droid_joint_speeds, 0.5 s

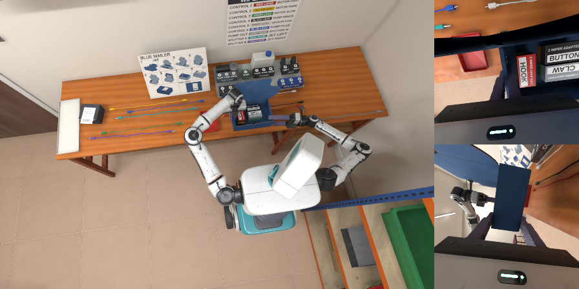R joints 54 64 -74 102 -6 43 -19, 462 -95 957, 18 98 -3, 0 -3 -100, 73. L joints 107 25 -100 81 -74 90 -125, 512 119 951, -1 0 -100, 0 -100 0, 9. Torso joints 302. Base. Camera -64 293 2217, 32 -4 -95, -14 -99 0

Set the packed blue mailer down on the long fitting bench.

[-0.20, -0.14, 0.02, -0.26, 0.03, 0.16, -0.24, 0.19, -0.14, -0.05, -0.07, -0.01, -0.12, -0.13, 0.04, 1.00, 0.000, 0.000, 0.000, 0.000]
